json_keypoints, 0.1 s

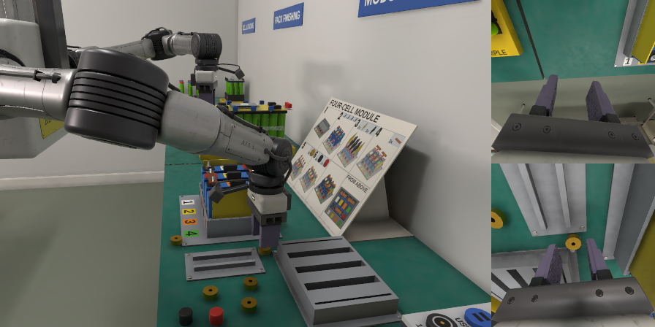R 554 -275 795, 0 0 -100, -13 99 0, 40. L 460 199 989, 0 0 -100, -20 -98 0, 46. Base. Camera 413 -902 1164, 15 94 -32, 99 -15 2
{"right": {"points": [553.4, -275.6, 915.5, 557.6, -305.0, 795.5, 549.9, -245.9, 795.5]}, "left": {"points": [459.6, 199.4, 1109.1, 453.3, 167.1, 989.1, 466.6, 231.7, 989.1]}, "base": [0.0, 0.0, 0.000]}

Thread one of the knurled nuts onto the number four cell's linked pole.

{"right": {"points": [553.9, -275.3, 901.4, 557.9, -304.8, 781.4, 550.5, -245.7, 781.4]}, "left": {"points": [459.5, 199.3, 1109.2, 453.2, 167.0, 989.2, 466.5, 231.6, 989.2]}}
